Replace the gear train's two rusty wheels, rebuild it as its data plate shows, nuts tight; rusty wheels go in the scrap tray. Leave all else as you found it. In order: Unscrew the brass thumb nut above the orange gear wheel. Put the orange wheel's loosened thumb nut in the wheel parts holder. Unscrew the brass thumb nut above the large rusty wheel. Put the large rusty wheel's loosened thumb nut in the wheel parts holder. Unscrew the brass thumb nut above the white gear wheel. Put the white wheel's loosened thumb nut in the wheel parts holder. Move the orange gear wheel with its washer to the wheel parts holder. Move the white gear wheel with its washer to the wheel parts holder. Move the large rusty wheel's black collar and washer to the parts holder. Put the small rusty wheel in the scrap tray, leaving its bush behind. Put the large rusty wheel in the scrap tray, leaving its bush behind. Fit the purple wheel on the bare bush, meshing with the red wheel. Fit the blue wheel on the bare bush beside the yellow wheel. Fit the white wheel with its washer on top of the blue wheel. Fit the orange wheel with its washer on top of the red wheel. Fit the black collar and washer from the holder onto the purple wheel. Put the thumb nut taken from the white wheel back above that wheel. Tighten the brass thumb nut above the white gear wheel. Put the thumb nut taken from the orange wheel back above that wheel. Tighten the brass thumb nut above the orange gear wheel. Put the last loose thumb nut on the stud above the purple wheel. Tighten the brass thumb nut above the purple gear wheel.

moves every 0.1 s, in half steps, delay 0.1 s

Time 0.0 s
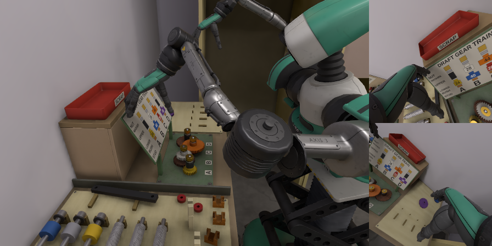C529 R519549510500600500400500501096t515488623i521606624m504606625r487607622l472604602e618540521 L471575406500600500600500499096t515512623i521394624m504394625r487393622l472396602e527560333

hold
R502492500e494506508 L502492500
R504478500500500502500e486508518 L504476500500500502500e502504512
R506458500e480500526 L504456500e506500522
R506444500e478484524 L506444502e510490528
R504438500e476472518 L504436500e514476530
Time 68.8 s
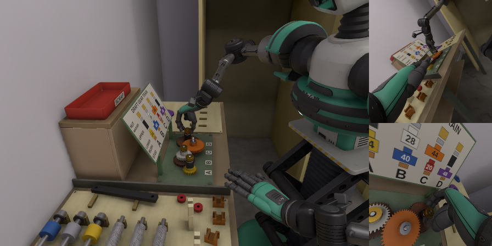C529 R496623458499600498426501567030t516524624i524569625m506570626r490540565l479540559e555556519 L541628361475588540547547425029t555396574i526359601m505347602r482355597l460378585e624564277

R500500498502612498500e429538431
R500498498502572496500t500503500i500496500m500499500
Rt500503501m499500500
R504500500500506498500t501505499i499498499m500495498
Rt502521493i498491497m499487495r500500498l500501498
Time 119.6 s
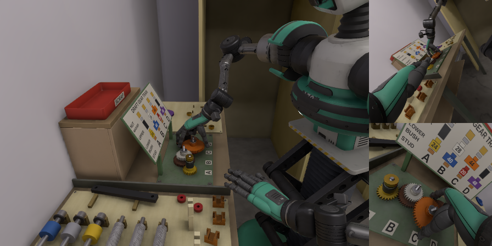C529 R503632443500600500401500514096t515491624i524602625m506603625r490540566l479539560e550553516 L540628361475588540547547425028t555396574i526359601m505347602r482355597l460378585e624564277

Rt500504500i500499500m500496500
Rt500509500i500493500m500491500
Rt500513500i500489500m500487500
Rt500512500i500489500m500487501
Rt500499500i500490499
Rt500516501i499495501m500493500r500500499l500500499
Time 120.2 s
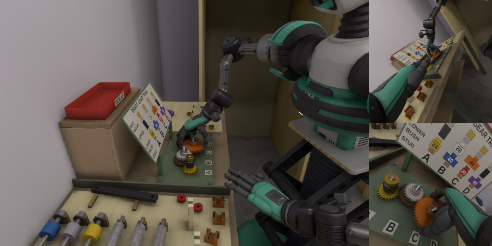C529 R503632443500600500401500514079t515499624i524594625m506594625r490540566l479539560e550553516 L540628361475588540547547425028t555396574i526359601m505347602r482355597l460378585e624564277

Rt501533498i498489501m500487498r500500497l500500497
Rt502549494i498484501m500482497
Rt502546494i498482500r500500497l501500497
Rt502545493i498479500m500478497r500500497l501501497
Rt502544493
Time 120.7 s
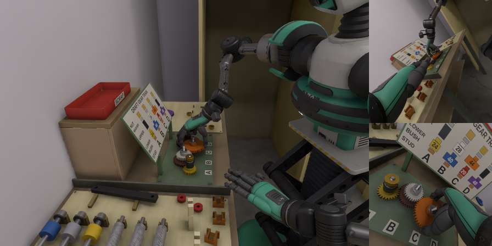C529 R503632443500600500401500514076t515501624i524593626m506593625r491540563l479539557e550553516 L541628361475588540547547425029t555396574i526359601m505347602r482355597l460378585e624564277

Rr500500497l500500498
Rr499500497l500500498
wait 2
Rr500501498l500501499
R500498500
R500494500
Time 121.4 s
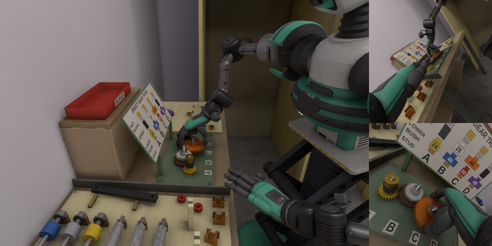C529 R503632443500600500401500514076t515501624i524593626m505593625r490540557l479540552e550553516 L540628361475588540547547425029t555396574i526359600m505347602r482355597l460378585e624564277

R500482500r500502499l500501499
R500466500
R500448500
R502436500
R500430512
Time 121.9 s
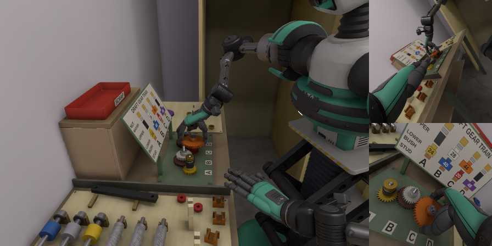C529 R503625443500600500401500514076t515502624i524593626m505593625r490542556l478541551e552552517 L540628361475588540547547425029t555396574i526359600m505347602r482355597l460378585e624564277

R498432530
R493446560
R491466588
R490488610500498500500
R490500618
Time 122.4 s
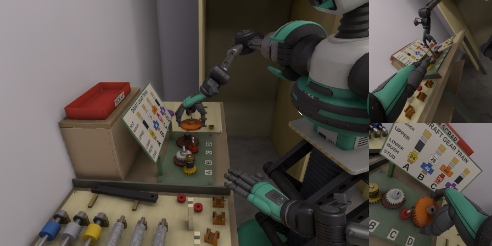C529 R501613456500600500401500514076t515502624i524593626m505593625r490542556l478541551e566548524 L540628361475588540547547425029t555396574i526359600m505347602r482355597l460378585e624564277

R498508618e612494520
R510508616e612496510
R526508612e610494500
R542508607500498500500e612486492
R554514603e608482484
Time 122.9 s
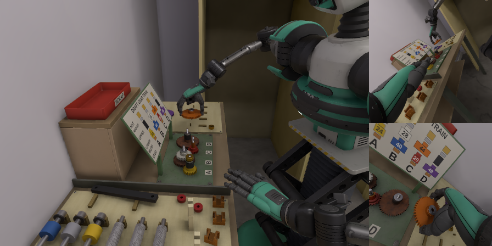C529 R505616488500600500401500513076t515502624i524593626m505593625r490542556l478541551e599545528 L540628361475588540547547425029t555396574i526359600m505347602r482355597l460378585e624565277

R559520597e598478479
R557540583e572480479
R547562567e540492485
R531574546e512504496
R516568524500498500500e494516502
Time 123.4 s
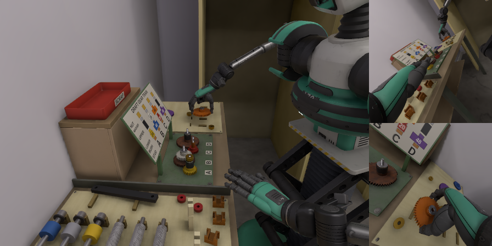C529 R517626506500600500401500512076t515502624i524593626m505593625r490542556l478541551e614541524 L541628361475588540547547425029t555396574i526359600m505347602r482355597l460378585e624565277

R506550506
R500532500
R500516500
R500506498
R500502498t500523499i499489500m501488499
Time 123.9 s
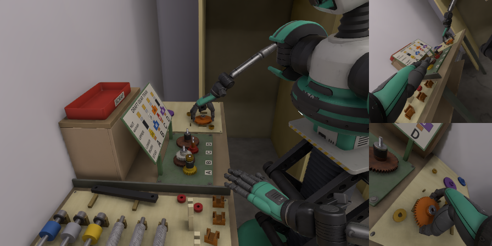C529 R518637508500600499401500511076t515502624i524593626m505593625r490542556l478541551e612545525 L540628361475588540547547425029t555396574i526359600m505347602r482355597l460378585e624564277

Rt500499500i500499500m500499500
Ri500501500m500501500
Rt500499500i500502500m500502500
Rt500499500i500503500m500502500
Rt500499500i500503500m500503500
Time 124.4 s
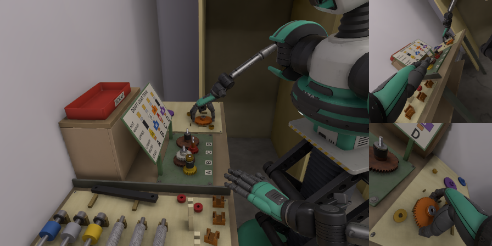C529 R518637508500600500401500511081t515498624i524595626m505595625r490542556l478541551e612545525 L540628361475588540547547425029t555396574i526359600m505347602r482355597l460378585e624564277

Rt500492500i500507500m500507500r500500503l500499501 Li500500499
Rt500494500r500499504l501498505
Ri499503500m501504500r500497504l500499504
Rr500499505l500499503 Li501496495
Rl500500502
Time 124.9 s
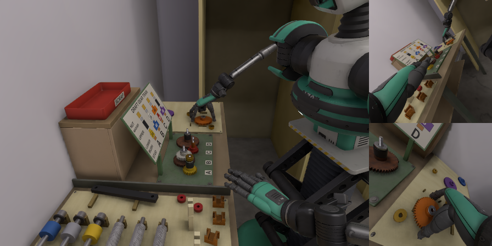C529 R518637508500600500401500511095t515492624i524602625m506602625r490540560l478540555e612545525 L540628361475588540547547425028t555396574i526361603m505347602r482355597l460378585e624564277

Rr500500504
Rl501500502
Rr500500502
Rr500500502l500500502
R500496500t500503500m500498500l500499502 Li500497496
R502478500t500509500i500494500m500492500
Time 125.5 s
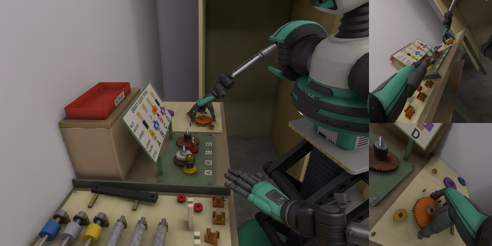C529 R518637508500600500401500511095t515492624i523602626m506602625r490540566l479540558e612545525 L540628361475588540547547425028t555396574i527360601m505347602r482355597l460378585e624564277

R502456500t500512500i500490500m500488500
R500426500500496502500t500511500i500491499m500488500
R496408496500490502500t500505500i500491499m500495500
R484412472500486500500t500503500i500496500m500496500e504466494
R471434444500484498500t500504500i500499500
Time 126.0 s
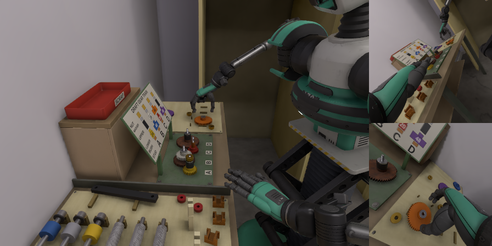C529 R517619506499600500400499506068t515505624i523588625m506589625r490540566l479539559e616536523 L541628361475588540547547425028t555396574i526359601m505347602r482355597l460378585e624564277

R465462415500482500500t500513500i500497501m500494500r500500498l500501499
R464482397500480500500t500503500i500498500m500498500r500500499l500501500
R466492386500480500500t500497500m500501500
R468494384500480500500m500502500r500500501
R468494384500480502500t500496500
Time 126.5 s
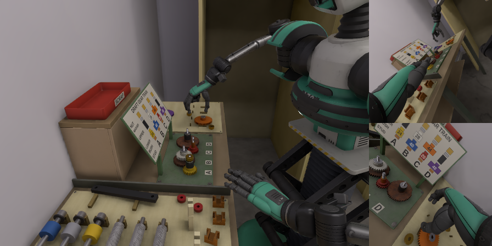C529 R509614485500600500400500492062t515509625i523586626m506586625r490540565l478540559e605539527 L540628361475588540547547425028t555396574i526359601m505347602r482355597l460378585e624564277

R468494384500480502500
R468494386500480500500
R470494386500480500500
R470494384500480500500
R470494384500480500500
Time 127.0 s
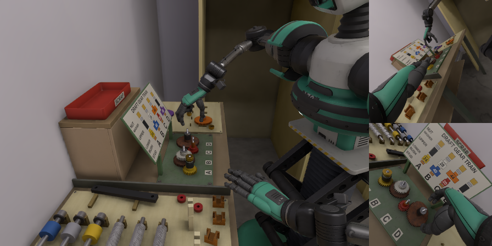C529 R501613456500600500403500474064t515507625i523586625m506587625r490540566l478540559e580545528 L540628361475588540547547425028t555396574i526359601m505347602r482355597l460378585e624564277

R468498384500482500500e381520460
R468508390500484502500
R475534412500488502500
R483560438498492500500
R492564468498496500500
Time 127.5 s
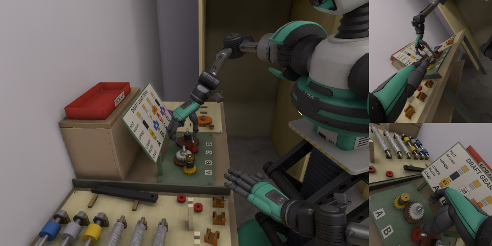C529 R494617430500600500408500462064t515507625i523586625m506587625r490540566l478540559e552550517 L540628361475588540547547425029t555396574i526359601m505347602r482355597l460378585e624564277

R498552490
R502530500
R502512502
hold
hold
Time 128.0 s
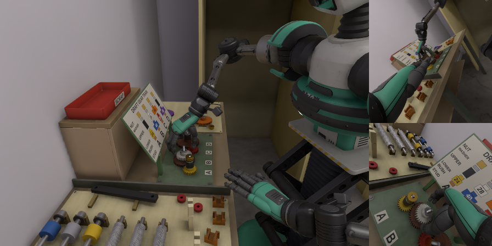C529 R493626427500600500408500460064t515507625i523586625m506587625r490540566l478540559e547554514 L540628361475588540547547425029t555396574i526359601m505347602r482355597l460378585e624564277

hold
R500510500500490500500
R500522500500480500500
R502528502500482500500
R502524500
R500514500
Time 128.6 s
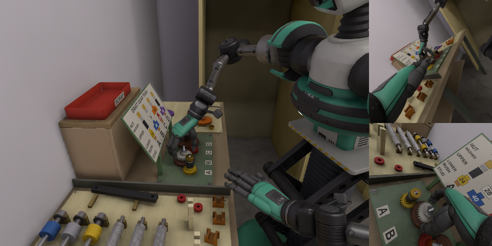C529 R494630427500600500412500452064t515507625i523586625m506587625r490540566l478540559e548555514 L540628361475588540547547425029t555396574i526359600m505347602r482355597l460378585e624564277

R500506500
hold
Rt500502500i500498500m500497500
Rt500508500i500492500m500492500
Rt500512500i500488500m500488500
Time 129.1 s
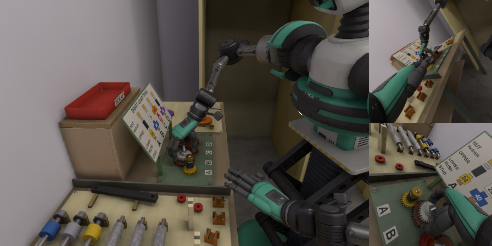C529 R494631427500600499413499452062t515508625i523585625m506585626r490540566l478540559e548555514 L540628361475588540547547425029t555396574i526359600m505347602r482355597l460378585e624564277

Rt500511500i500489500m500488500
Rt500510500i501495500m500491500
R500500500t500504500i500498500m500498499r500500499
Rt501511498i499496499m500496498r500500497l501500498
Rt501517497i499492499m500493497
Rr500500497l501500497
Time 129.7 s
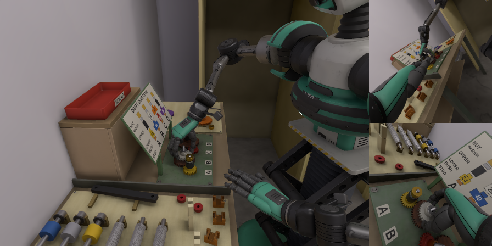C529 R494631427500600500412500452047t515515625i523578626m506577626r490540564l479540558e547555514 L540628361475588540547547425029t555396574i526359600m505347602r482355597l460378585e624564277

Rt501518497i499489499m500490498r500500497
Rl500500498
Ri499490498r500500497l500500498
Rr500500497l500500498
hold
Rr500501497l500501498
R500498500
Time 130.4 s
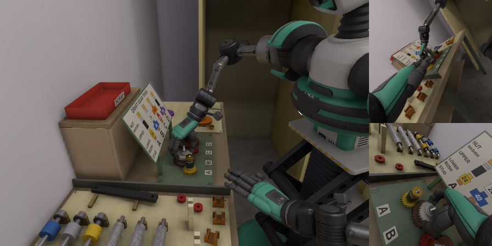C529 R494632427500600499412499452046t515516625i524577625m506577626r491540559l479540554e547555514 L540628361475588540547547425029t555396574i526359600m505347602r482355597l460378585e624564277

R500496500
R500492500r499501499l500501498
R500482500
R502466500
R502452500r500502499
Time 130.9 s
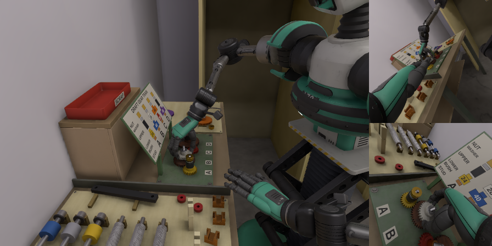C529 R493630427500600500412500452046t515516625i524577625m506577626r490541557l478541551e548555514 L540628361475588540547547425029t555396574i526359600m505347602r482355597l460378585e624564277

R502440500
R502436510500502500500
R506436528500508500500
R513450558500518500500
R519470586500526500500
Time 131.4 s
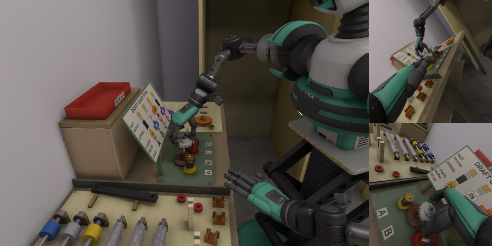C529 R494617430499600499411499454046t515516625i524577625m506577626r490543556l478542551e552551517 L540628361475588540547547425029t555396574i526359600m505347602r482355597l460378585e624564277

R524488606500532500500 Li500500499
R526500614500534500500
R526504614500538500500
R524506612500540498500 Li501496495
R518506612500540498500e586488513
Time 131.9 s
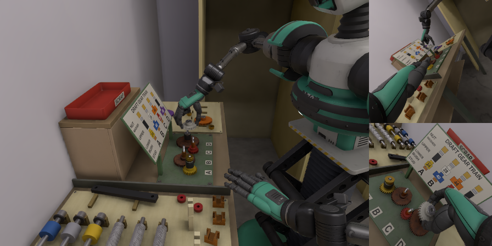C529 R499613455499600499402499479046t515515625i524577625m506577626r490543556l478542551e574546527 L540628361475588540547547425028t555396574i526361603m505347602r482355597l460378585e624564277

R510508614500540498500e578494507
R494508612500542500500
R476512610502542500500 Li500497496
R455518599502540500500
R443532589500538500500
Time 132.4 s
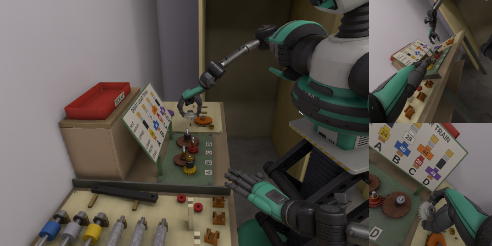C529 R500616483499600499401499514046t515515625i524577625m506577626r490543556l478542551e591544529 L541628361475588540547547425028t555396574i527360601m505347602r482355597l460378585e624565277

R445554569500534500500
R459576547500530500500
R476580524502524500500t502519497
R490568508502516500500
R496548500502508502500
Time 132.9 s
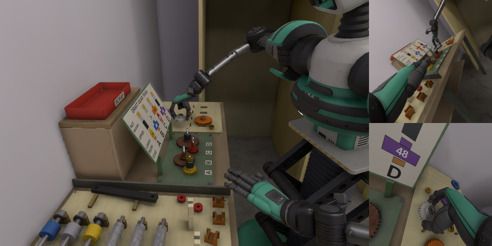C529 R489630499500600500409500541046t515516625i524577625m506577626r490543556l478542551e579546528 L540628361475588540547547425028t555396574i526360601m505347602r482355597l460378585e624564277

R498532498
R500518498
R500506500500500500500
R500502500t501510499i499495500m500495499
Rt499500500i500499500m500499500
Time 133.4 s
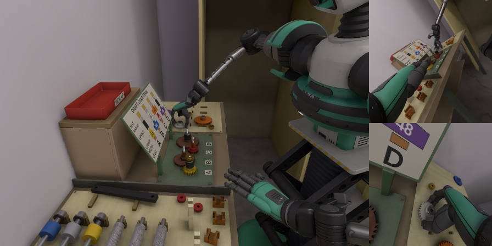C529 R489638499499600500410499544046t516515625i524577625m506576626r490543556l478542551e574547527 L540628361475588540547547425028t555396574i526360601m505347602r482355597l460378585e624564277

R502498498t500499500i500501500m500501500
Rt500498500i500502500m500502500
Rt500499500i500502500m500502500
Rt500498500i500503500m500503500
Rt500494500i500507500m500508500r500498504l500500502
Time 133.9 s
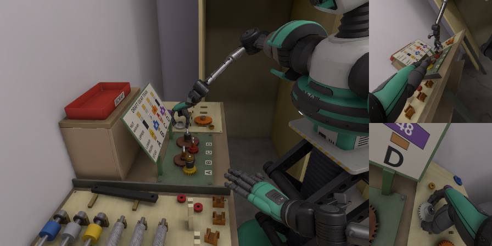C529 R489638499499600500410499544051t516513625i524579626m506579626r490543556l478542551e574547527 L540628361475588540547547425028t555396574i526360601m505347602r482355597l460378585e624564277

Rt500495500i500506500r500499503l500499503
Rm500505500r500498507l501498506
hold
Rr500500504l500500503
Rr500500502l500500502
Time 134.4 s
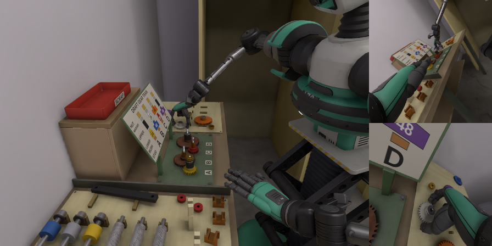C529 R489638499499600500410499544063t515508625i524586626m506586626r490541563l479539557e574547527 L540628361475588540547547425028t555396574i526359601m505347602r482355597l460378585e624564277

Rr500500502l500500502
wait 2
R500482500r500499501
R500462500498500498500t500501500i500498500m500497500l500499501
R504432498500492498500t500507500i500492500m500491500
R510416490500482500500t500511500i500489500m500489500
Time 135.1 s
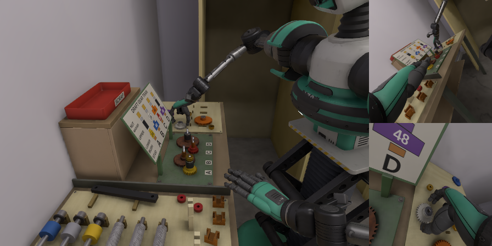C529 R489634499500600500410500544062t515508625i524585626m506585626r490540566l478539559e576547527 L540628361475588540547547425028t555396574i526359601m505347602r482355597l460378585e624564277

R526414472500470500500i500495500m500494500e560490507
R541428449500462500500t499503500i500496500m500496500e562492505
R553450429500454500500t499498500i500499500e558496503
R557468417500450500500t500503499i500496499m500496499l501501499e540488499
R545482405500450498500t500502500i500499500m500499500l501500500e512496500
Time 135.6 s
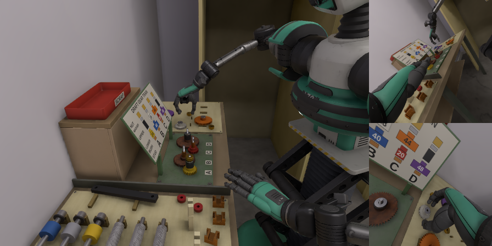C529 R497616488499600500401499516044t515516625i524576626m506575626r490540566l478539560e590544529 L540628361475588540547547425029t555396574i526359601m505347602r482355597l460378585e624564277

R524486400500450498500t500505499i500497500m500498499
R496490396500452500500t500501500i500501500m500501500
R478500400500456500500
R475528422498466498500t500499500
R481554450498476498500m500501500
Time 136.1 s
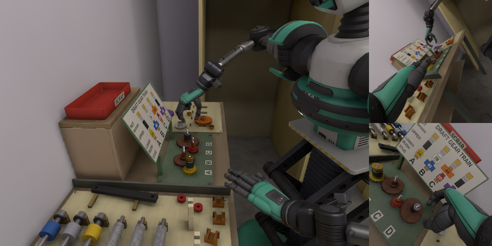C529 R499614463500600501403500476040t515520624i524574625m506574625r490540566l479539560e583544528 L540628361475588540547547425029t555396574i526359601m505347602r482355597l460378585e624564277

R492560480
R498546494
R500524500
R502508500500500502500
hold
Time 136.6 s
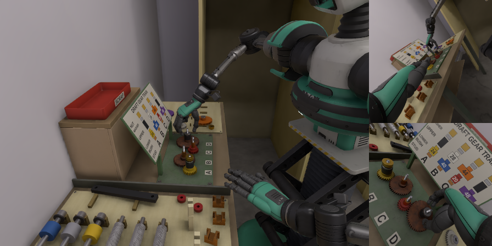C529 R498625459501600500405501468041t515519624i524575625m506575625r490540566l479539560e573547527 L540628361475588540547547425029t555396574i526359600m505347602r482355597l460378585e624564277

hold
hold
R498512502
R496524502
R498528500
R498522500
